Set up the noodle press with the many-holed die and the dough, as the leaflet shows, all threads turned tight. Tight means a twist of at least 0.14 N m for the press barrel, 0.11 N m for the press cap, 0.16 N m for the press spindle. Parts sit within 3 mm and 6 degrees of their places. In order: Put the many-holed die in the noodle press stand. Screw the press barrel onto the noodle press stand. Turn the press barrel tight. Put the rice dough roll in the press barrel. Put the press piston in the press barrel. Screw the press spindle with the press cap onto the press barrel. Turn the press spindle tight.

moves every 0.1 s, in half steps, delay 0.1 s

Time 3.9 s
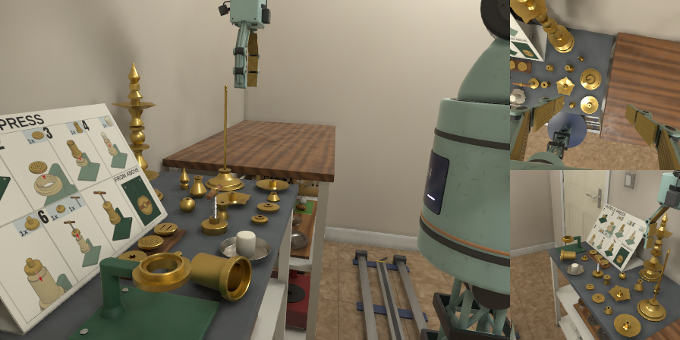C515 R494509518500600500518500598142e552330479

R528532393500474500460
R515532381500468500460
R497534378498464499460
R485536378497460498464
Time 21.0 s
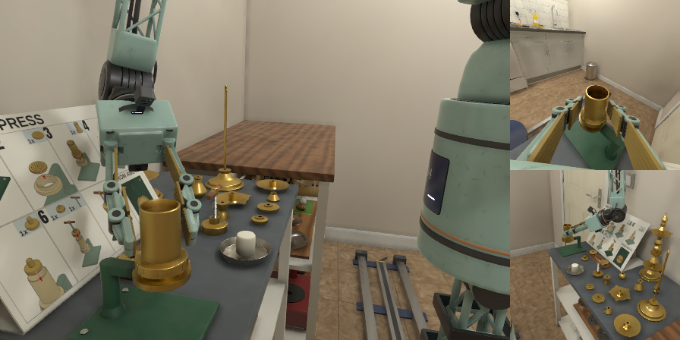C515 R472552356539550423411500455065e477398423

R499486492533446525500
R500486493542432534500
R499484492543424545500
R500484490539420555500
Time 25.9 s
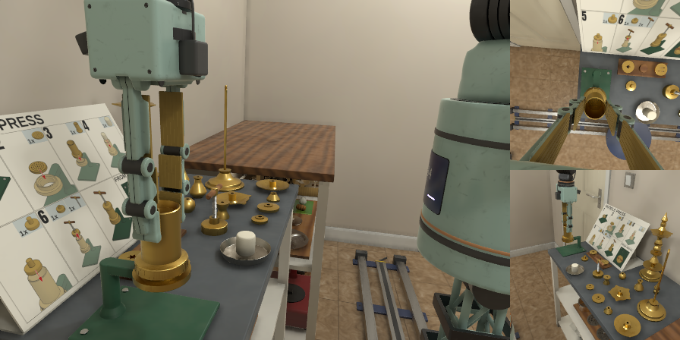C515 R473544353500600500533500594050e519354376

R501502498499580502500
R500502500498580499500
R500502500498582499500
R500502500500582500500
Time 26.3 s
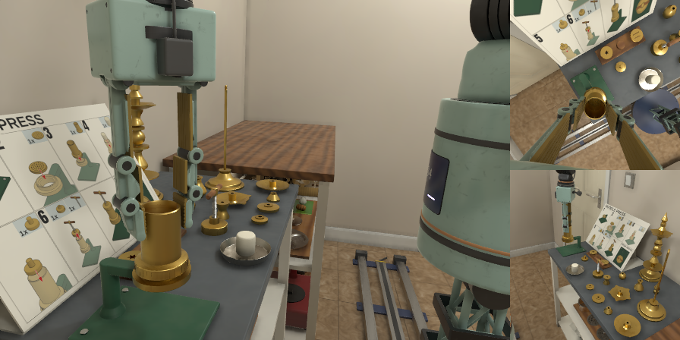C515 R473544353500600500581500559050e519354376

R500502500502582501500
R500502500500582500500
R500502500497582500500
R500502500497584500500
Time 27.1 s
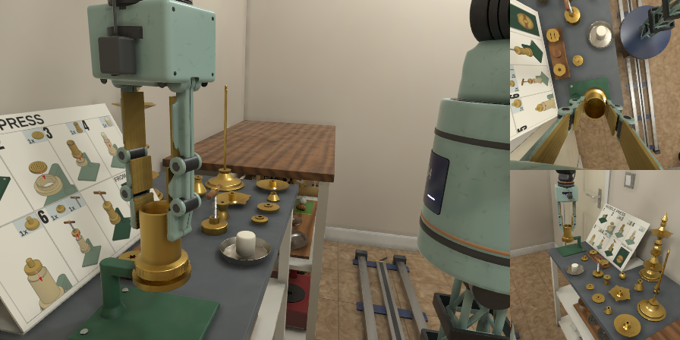C515 R473545353500600501583500445050e519354376

R500502500499552502500
R500502500500520500500
hold
hold
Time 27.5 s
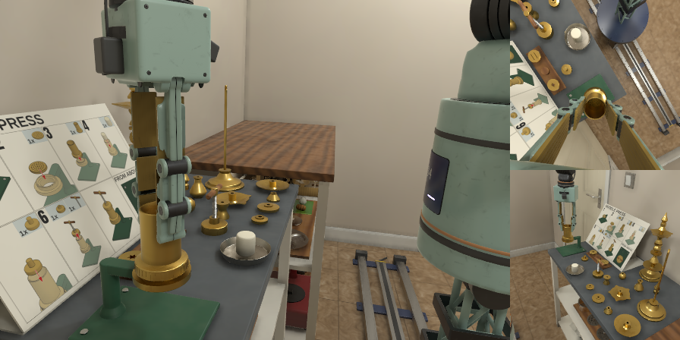C515 R473545353500600500562500422050e519354376

R500500500500500500500
hold
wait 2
R500500500500498500510
hold
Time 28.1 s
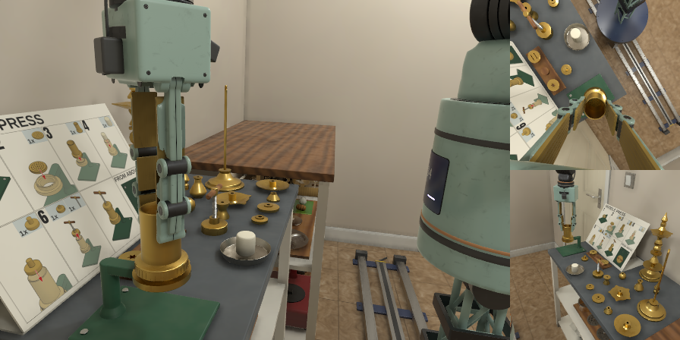C515 R473545353500600500562500421050e519354376

hold
hold
R500500500500490500500
R500500500500464500500
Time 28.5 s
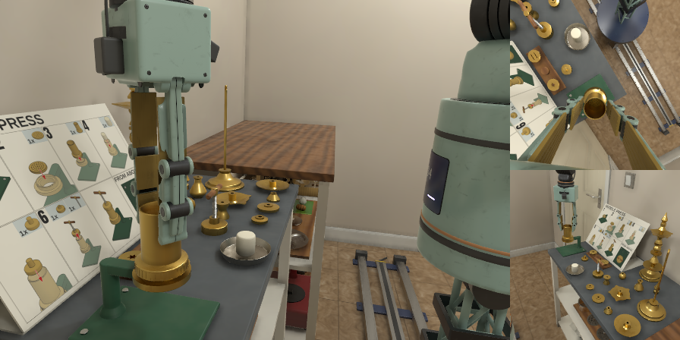C515 R473545353500600500563500422060e519354376

R500500500500440500500
R500500500501428498500
R500500500501422498500
R500500500500418500500
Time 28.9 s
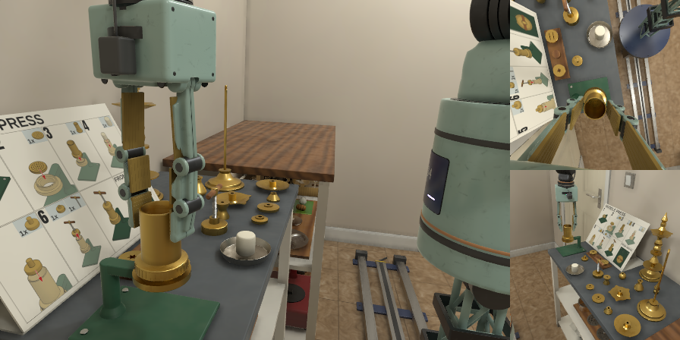C515 R473545353500600500590500456060e519354376

R500500500500416500500
R500500500500414500500
R498500499500414500500
R500500500500416500500
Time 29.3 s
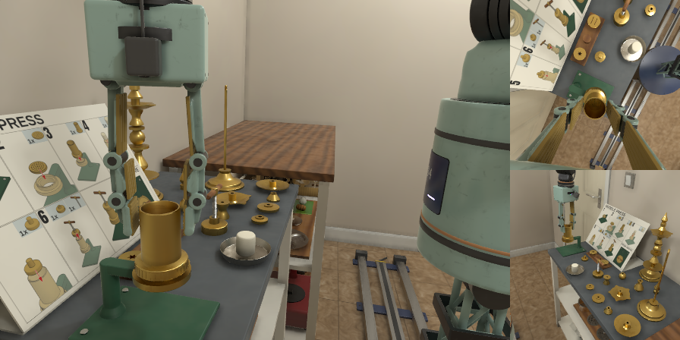C515 R473545353500600500599500517060e519354376

R500500500500416500500
R500500500500416500500
R500500500500414500500
R500500500500414500500
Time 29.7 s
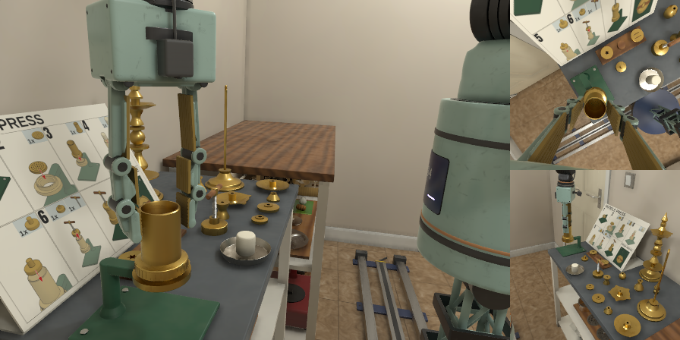C515 R473545353500600500570500571060e519354376

R500500500500416500500
R500500500500416500500
R500500500500414500500
R500500500500414500500
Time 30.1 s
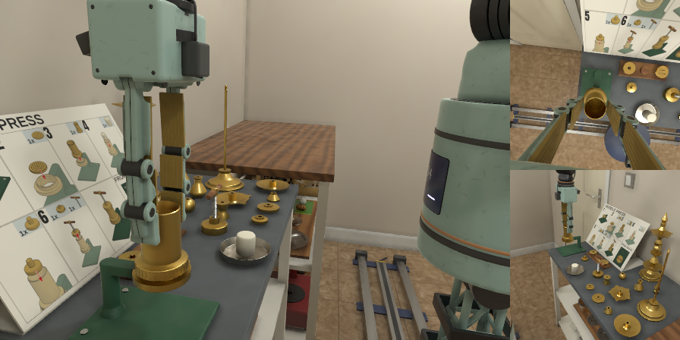C515 R473545353500600500515500599060e519354376

R500500500500416500500
R500500500500416500500
R500500500500414500500
R500500500500416500500
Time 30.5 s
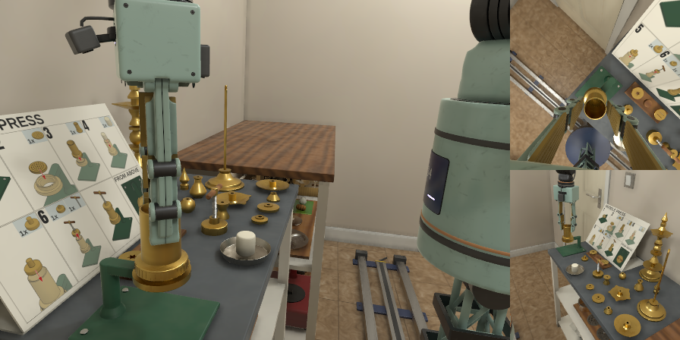C515 R473545353500600500454500589060e519354376

R500500500500416500500
R500500500500414500500
R500500500500416500500
R500500500500440500500
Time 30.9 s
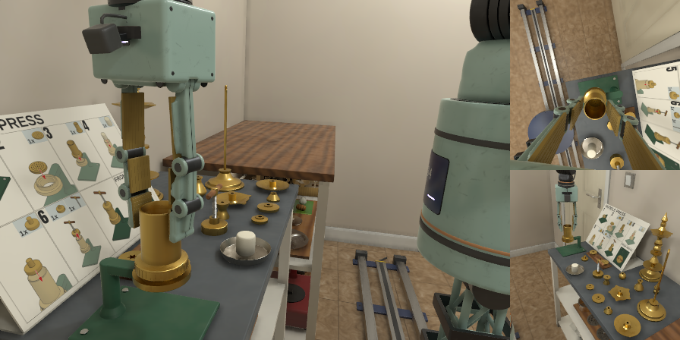C515 R473545353500600500411500545060e519354376

R500500500502474501500
hold
hold
R500500500500500500460
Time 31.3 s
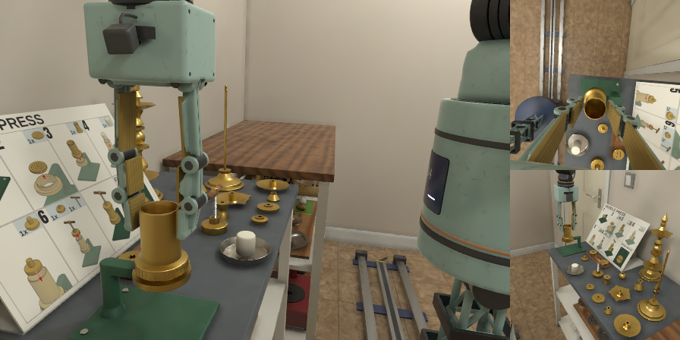C515 R473544353500600500404500527060e519354376

R500500500500500500460
R500500500500500500460
hold
R500500500500500500490
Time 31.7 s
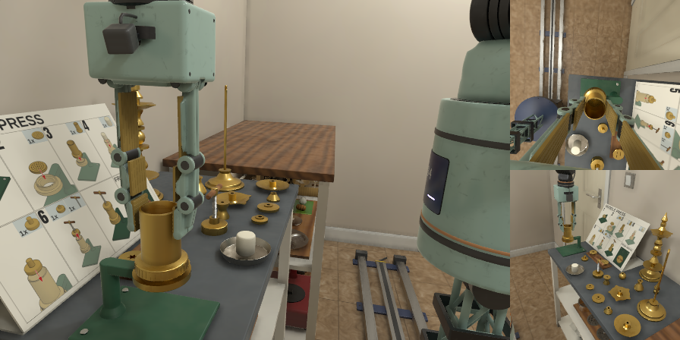C515 R473544353499600500404499527050e519354376

R500500500498500499490
R500500500498502499490
R500500500500524500500
R500500500501556498500
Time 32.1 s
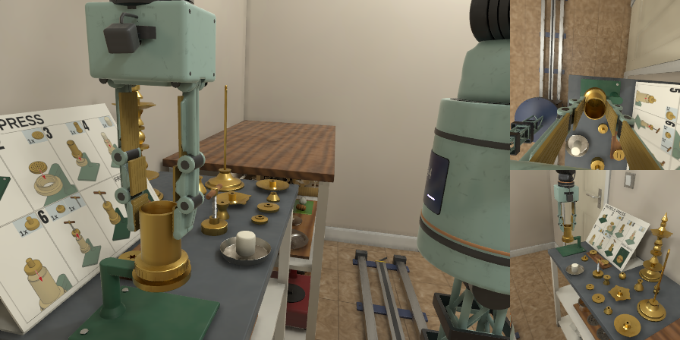C515 R473544353500600499404500529050e519354376

R500500500501576498500
R500500500500582500500
R502500501499582502500
R502500501500582500500
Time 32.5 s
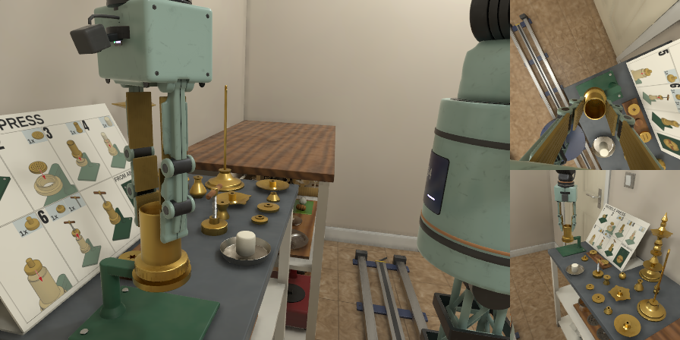C515 R473545353500600500433500575050e519354376

R502500501500582500500
R500500500500582497500
R502500501498582499500
R500500500500582500500
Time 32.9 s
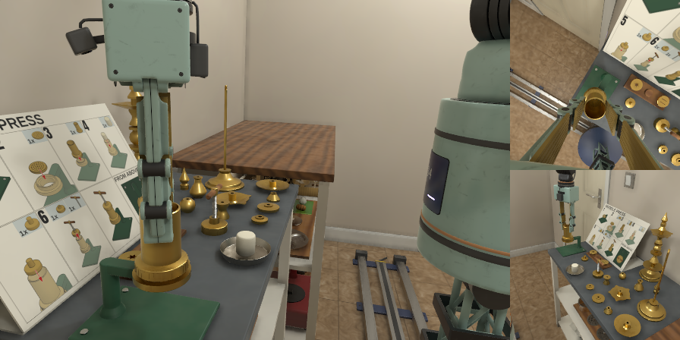C515 R473545353500600500487500599050e519354376

R502500501499580502500
R501500498500582500500
R501500498498582499500
R500500500498582499500
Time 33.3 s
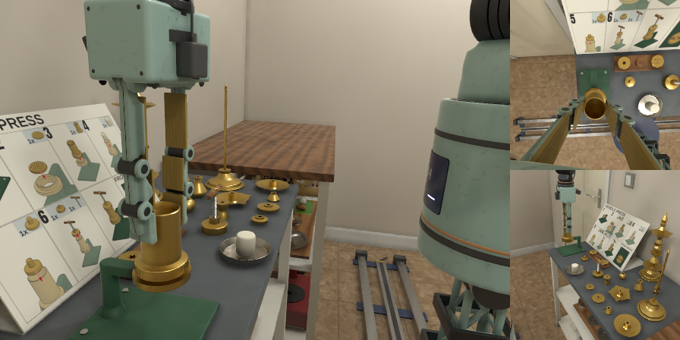C515 R473545353500600501546500589050e519354376

R500500500500582500500
R500500500500582500500
R501500498500580500500
R501500498497580500500
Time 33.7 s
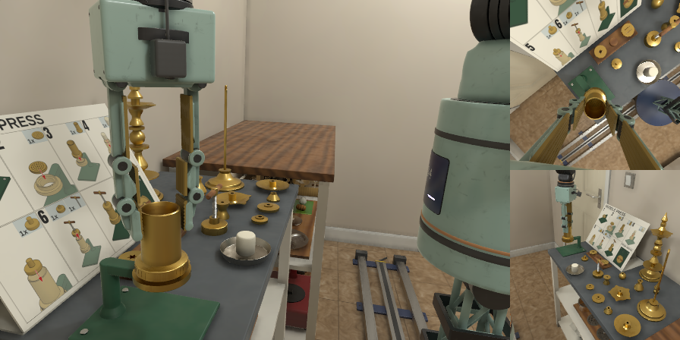C515 R473545354500600500588500547050e519354376

R501502498500582500500
R500502500500582500500
R501502498500582500500
R501502498499580502500
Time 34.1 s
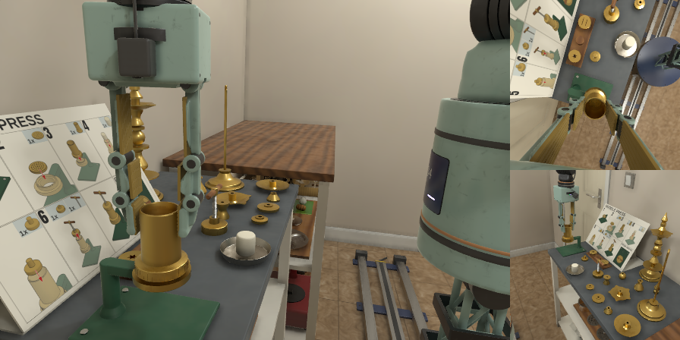C515 R473545354500600500599500489050e519354376

R501502498500580500500
R500502500500582500500
R500500500500580500500
R500500500499556502500
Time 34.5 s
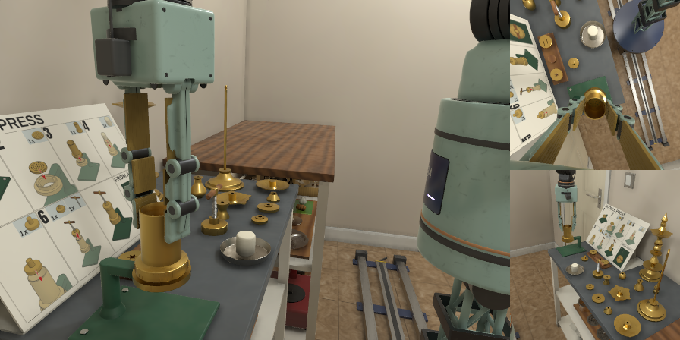C515 R473545354500600500576500435050e519354376

R498500499500526500500
hold
hold
R500500500500500500500
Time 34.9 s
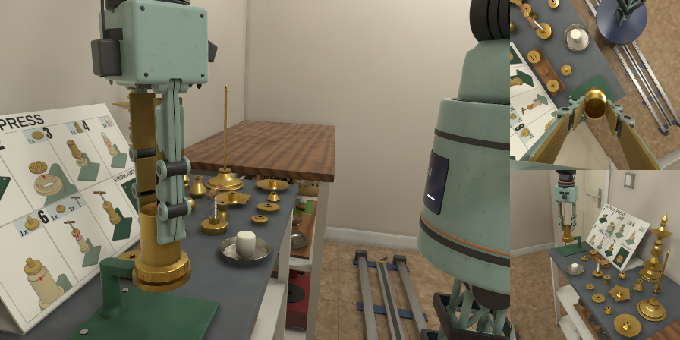C515 R473545353501600501562500421050e519354376

hold
hold
hold
hold
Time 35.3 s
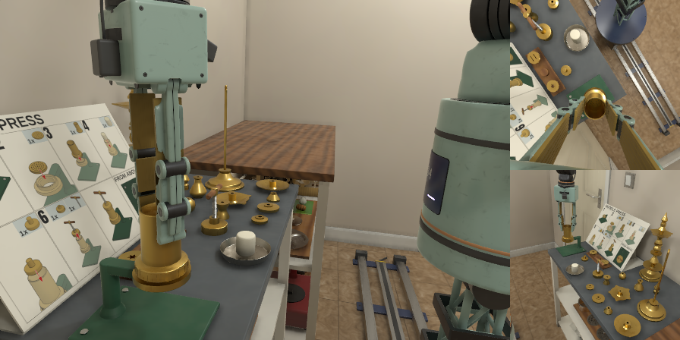C515 R473545353501600501561500421050e519354376

R500500500500498500510
R500500500500498500509
hold
hold
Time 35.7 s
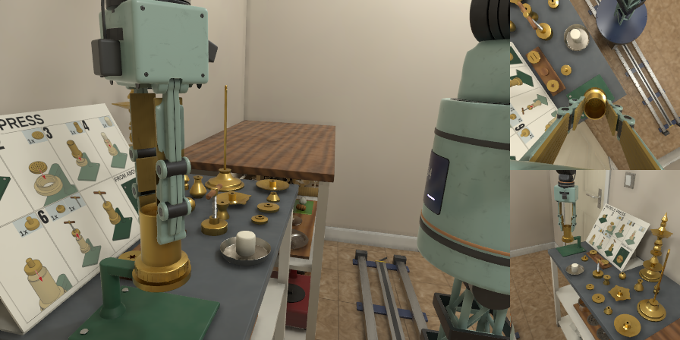C515 R473545353501600500562500421059e519354376

hold
hold
R500500500499484502500
R500500500499456502500
R500500500499436502500
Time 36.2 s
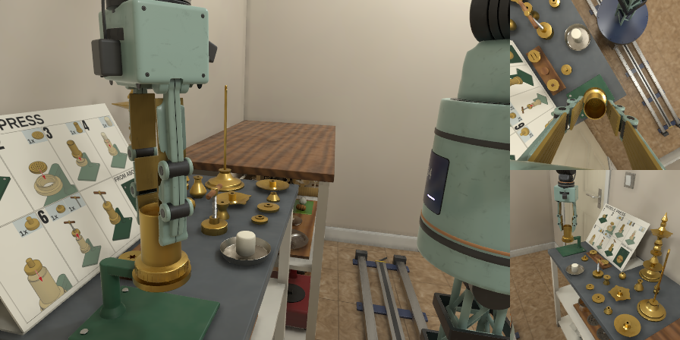C515 R473545353501600500565500424060e519354376

R500502500500424500500
R500502500500418500500
R500500500500416500500
R500500500500416500500
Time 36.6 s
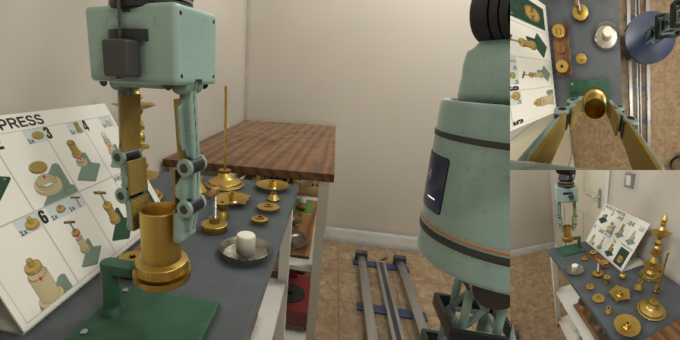C515 R473545353500600500595500467060e519354376

R500500500500416500500
R500500500500416500500
R500500500500414500500
R500500500500414500500
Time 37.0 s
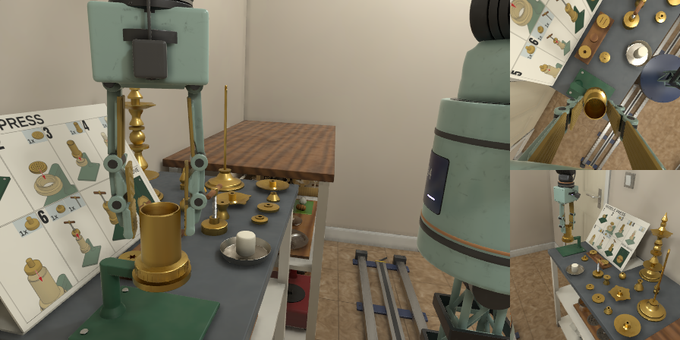C515 R473545353500600500596500528060e519354376

R500500500500416500500
R500500500500416500500
R500500500500414500500
R500500500500414500500
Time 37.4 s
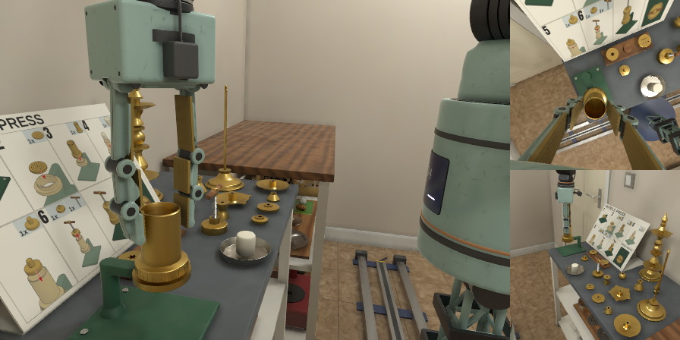C515 R473545353500600500561500579060e519354376

R500500500500416500500
R500500500500416500500
R500500500500416500500
R500500500500416500500
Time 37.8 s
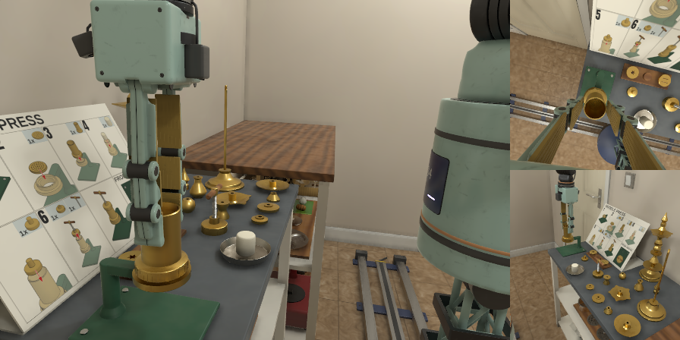C515 R473545353500600500502500600060e519354376

R500500500500416500500
R500500500500414500500
R500500500500414500500
R500500500500416500500
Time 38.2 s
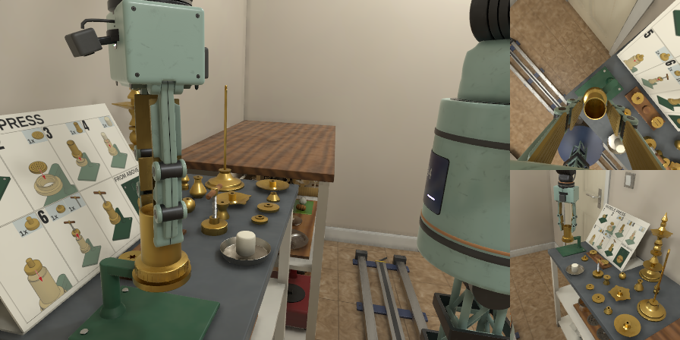C515 R473545353500600500443500582060e519354376

R500500500500416500500
R500500500500420500500
R500500500500450500500
R500500500500482500500
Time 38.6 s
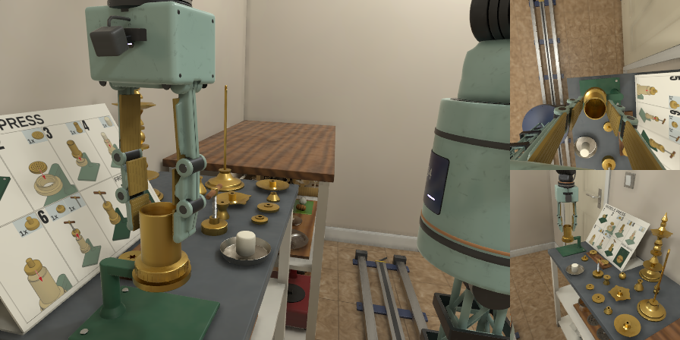C515 R473545353500600500406500535060e519354376

hold
hold
R500500500500502500460
R500500500500500500460
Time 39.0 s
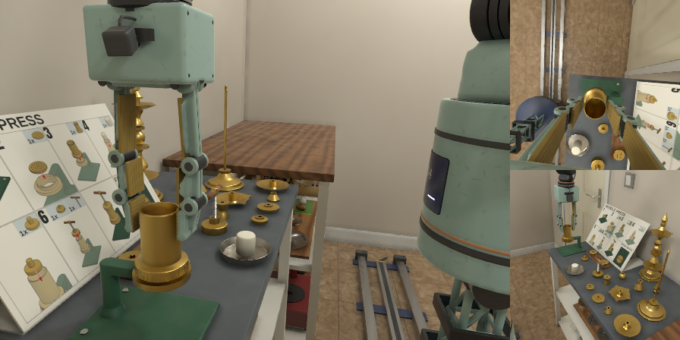C515 R473545353500600500404500527060e519354376

R500500500500500500460
R500500500500500500460
R500500500500500500460
R500500500500500500490
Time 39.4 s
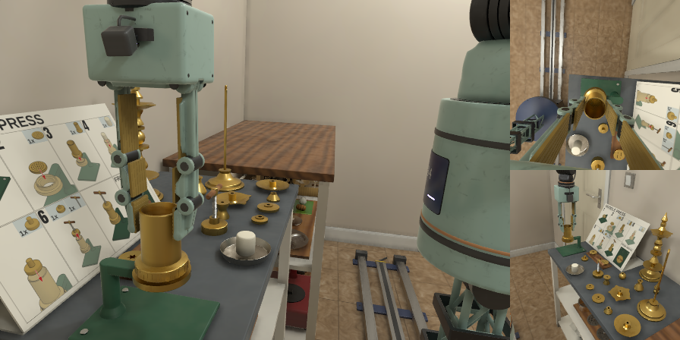C515 R473545353500600500404500527050e519354376

R500500500500506500490
R500500500500534500490
R500500500500566500500
R500500500500582500500
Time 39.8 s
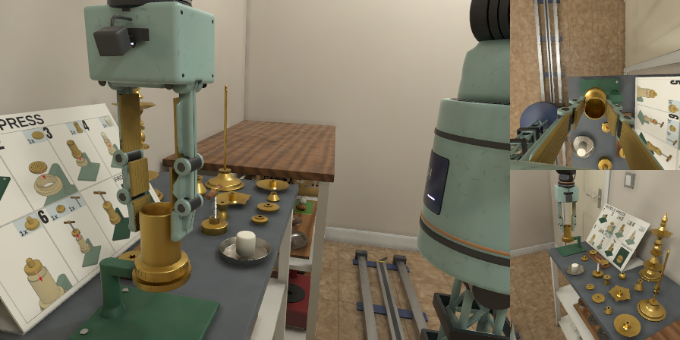C515 R473545353500600500409500542050e519354376

R500500500500584500500
R500500500500584500500
R500502500500586500500
R500502500500586500500
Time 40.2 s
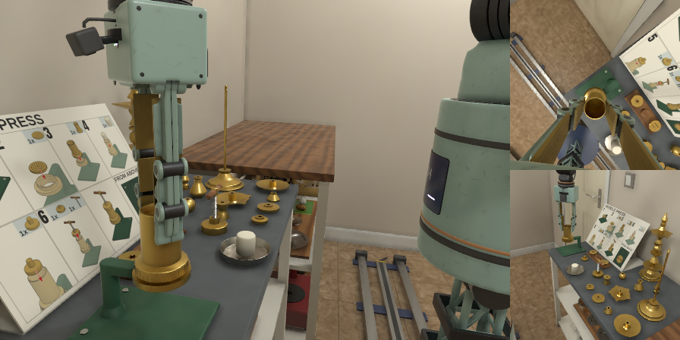C515 R473545353500600500451500587050e519354376

R500502500500584500500
R500502500500584500500
R500502500500584500500
R500502500500584500500
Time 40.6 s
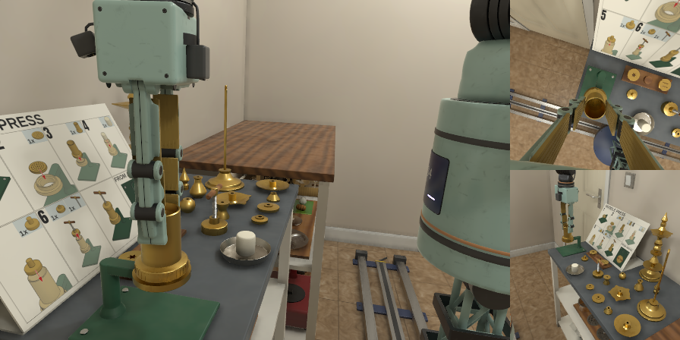C515 R473545353500600500512500599050e519354376

R500500500500584500500
R500500500500584500500
R500502500500584500500
R500502500500584500500
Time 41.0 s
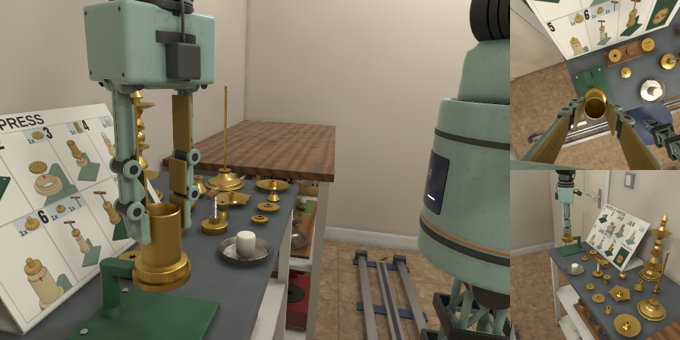C515 R473545353500600500567500574050e519354376

R500502500500584500500
R500502500500584500500
R500502500500584500500
R500502500500586500500
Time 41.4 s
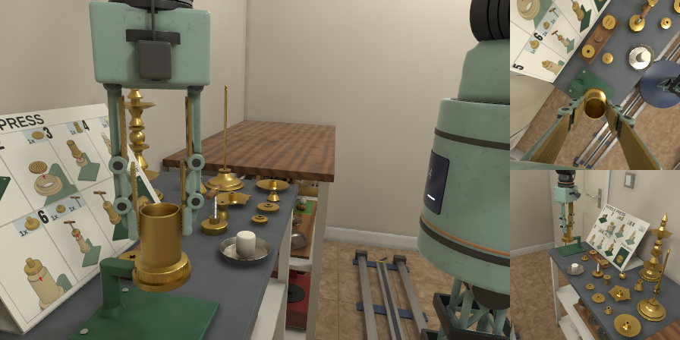C515 R473545353500600500598500521050e519354376

R500500500500580500500
R500500500500572500500
R500500500500558500500
R500500500499544502500
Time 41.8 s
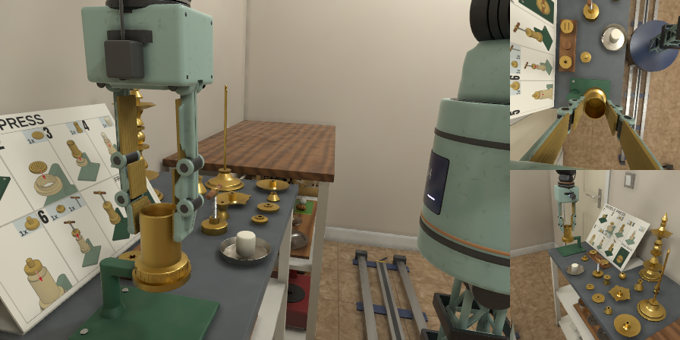C515 R473545353501600500594499467051e518355376

R500500500499526502500
hold
hold
R500500500500500500510
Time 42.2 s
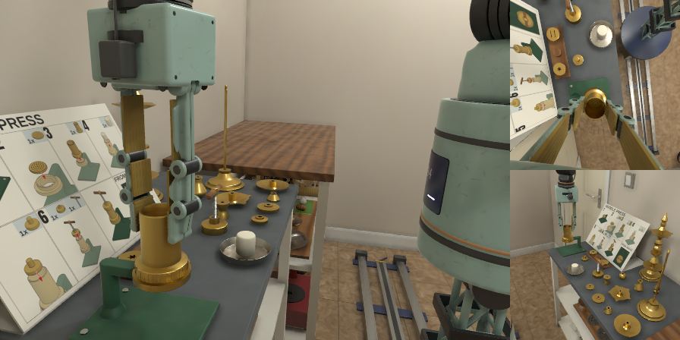C515 R473545353500600500588500452050e519354376

hold
hold
hold
hold
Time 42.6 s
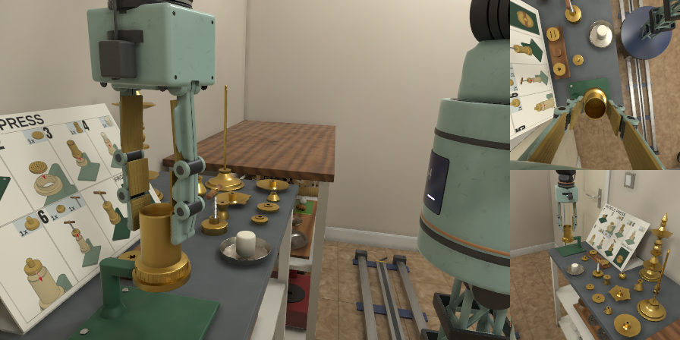C515 R473545353500600500588500452060e518354376

hold
R500478500
R502456501
R505442506500496500500
R508448516500488500500
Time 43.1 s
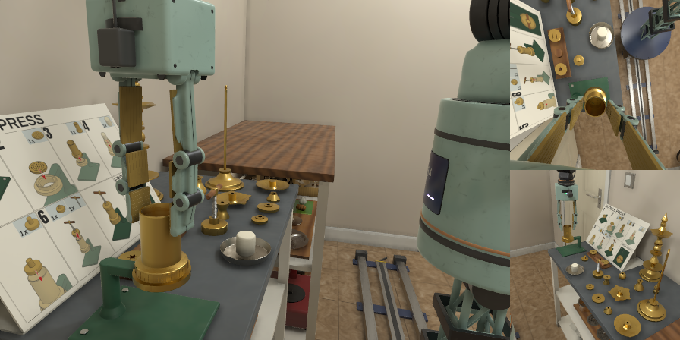C515 R473541353500600500588500453060e521351377

R519466542500478500500
R534488568500468500500
R542514590501456498500
R546530598501446498500
